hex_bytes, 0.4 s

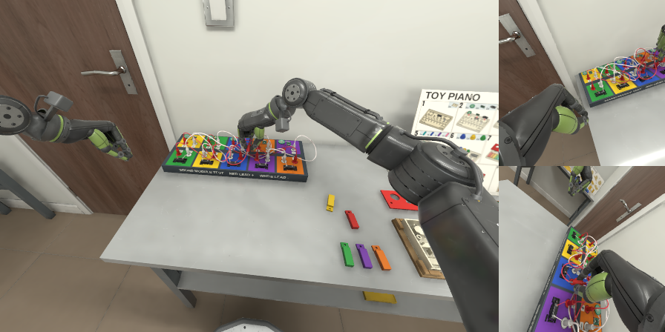R -2 354 487, -9 99 13, -96 -12 27, 1, tips 15 35 124, 16 56 126, 7 45 64, -10 43 57, -22 41 52. L -335 322 400, 39 92 -1, -4 1 -100, 0, tips 14 -41 124, 17 -52 126, 6 -44 68, -10 -41 60, -22 -40 55. Base. Head 6 42. Camera 466, 0 67 74, 100 0 0

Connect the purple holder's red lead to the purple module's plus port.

4154617AE803436510FFF800800800800800800800800800800800800800800800800800800800800800FFF800800800800800800800800800800800800800800800800800800800800
